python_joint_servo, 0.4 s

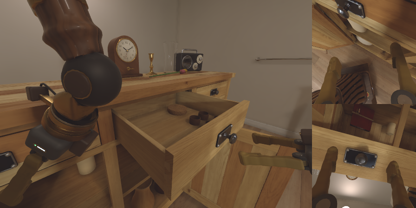R joints 112 55 16 121 -72 35 -25, 448 -215 383, 64 65 -40, -71 70 0, 100. L joints 129 -5 24 124 -73 -54 0, 344 233 399, 2 62 -79, 100 -2 1, 100. Torso joints 314. Camera 180 7 588, 94 8 -33, 8 -100 0
right.servo_j([1.960, 0.954, 0.285, 2.104, -1.263, 0.607, -0.432])
right.gripper.move(0.100)
left.servo_j([2.252, -0.091, 0.413, 2.158, -1.272, -0.951, -0.007])
left.gripper.move(0.100)
torso.move(0.314)

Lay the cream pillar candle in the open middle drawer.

right.servo_j([1.972, 0.999, 0.278, 2.117, -1.299, 0.582, -0.431])
left.servo_j([2.255, -0.090, 0.414, 2.159, -1.271, -0.952, -0.008])
torso.move(0.313)
